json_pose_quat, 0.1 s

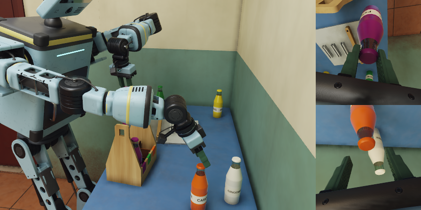R 730 -124 209, 38 29 -88, -60 80 0, 60. L 298 149 315, 3 25 -97, -99 12 0, 29. Base. Camera 902 -921 697, -36 86 -35, 92 39 1
{"right": {"position": [0.730, -0.124, 0.209], "rotation": [0.234, -0.306, 0.919, 0.077], "gripper": 0.060}, "left": {"position": [0.298, 0.149, 0.315], "rotation": [0.095, -0.659, 0.742, 0.085], "gripper": 0.029}, "base": [0.000, 0.000, 0.000]}

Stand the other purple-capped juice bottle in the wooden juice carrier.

{"left": {"position": [0.278, 0.099, 0.323], "rotation": [0.095, -0.654, 0.746, 0.083], "gripper": 0.001}}
